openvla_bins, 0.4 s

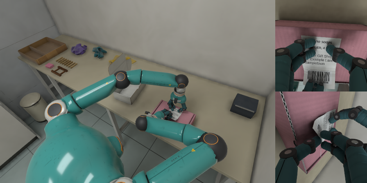R 179 148 882, 66 0 75, 25 -94 -21, 0, tips 0 -7 145, 12 6 145, -12 6 145. L 238 109 933, 8 68 73, 81 38 -45, 19, tips 0 18 145, 12 -18 146, -12 -18 147. Base. Camera 855, -10 -70 -71

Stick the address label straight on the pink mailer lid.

129 125 128 128 128 128 0 128 124 129 128 132 129 128 131 130 128 128 128 128 128 128 45 128 129 129 128 128 128 128 128 128 128 128 128
